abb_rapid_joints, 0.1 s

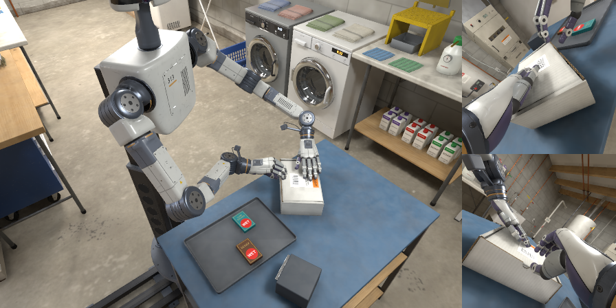R joints 37 15 -99 92 -48 -69 103, 473 87 913, 64 20 -75, 71 23 67, 24, tips 15 27 124, 21 66 125, 4 66 125, -13 66 122, -27 69 109. L joints 31 36 -46 62 104 -53 -82, 551 216 844, 5 -21 -98, -34 91 -22, 30, tips 56 -104 74, 27 -144 97, 5 -155 101, -18 -146 97, -40 -123 85. Torso joints 861. Base. Camera 651 -788 1860, -30 67 -68, 93 36 -5
T_ROB_R: MoveAbsJ [36.7,14.8,-98.9,91.5,-48.0,-69.5,102.5], vmax, fine, tool0;
T_ROB_R: g_MoveTo 23.9;
T_ROB_R: Set_thumb [14.8,27.0,124.3];
T_ROB_R: Set_index [21.4,65.8,125.2];
T_ROB_R: Set_middle [3.7,65.9,125.3];
T_ROB_R: Set_ring [-12.7,66.4,122.0];
T_ROB_R: Set_little [-27.2,68.8,109.3];
T_ROB_L: MoveAbsJ [31.4,36.4,-46.2,61.5,103.7,-52.8,-82.0], vmax, fine, tool0;
T_ROB_L: g_MoveTo 30.1;
T_ROB_L: Set_thumb [56.0,-104.1,74.0];
T_ROB_L: Set_index [26.8,-143.6,96.6];
T_ROB_L: Set_middle [4.8,-154.7,100.6];
T_ROB_L: Set_ring [-17.9,-145.7,96.8];
T_ROB_L: Set_little [-39.7,-123.1,84.8];
Set_torso [861.0];
Set_base [0.0,0.0,0.0];

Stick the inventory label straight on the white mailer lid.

T_ROB_R: MoveAbsJ [35.0,16.6,-103.7,88.3,-62.1,-72.0,113.2], vmax, fine, tool0;
T_ROB_R: g_MoveTo 24.0;
T_ROB_R: Set_thumb [15.1,26.2,124.9];
T_ROB_R: Set_middle [3.7,65.4,125.2];
T_ROB_R: Set_ring [-12.7,66.6,122.0];
T_ROB_R: Set_little [-27.5,68.6,109.5];
T_ROB_L: MoveAbsJ [33.1,35.5,-48.8,59.8,100.6,-52.8,-78.6], vmax, fine, tool0;
T_ROB_L: g_MoveTo 15.3;
T_ROB_L: Set_thumb [56.0,-104.3,74.1];
T_ROB_L: Set_index [26.8,-144.1,96.3];
T_ROB_L: Set_middle [-1.2,-137.7,115.6];
T_ROB_L: Set_ring [-17.0,-140.7,102.3];
T_ROB_L: Set_little [-39.8,-122.8,85.3];
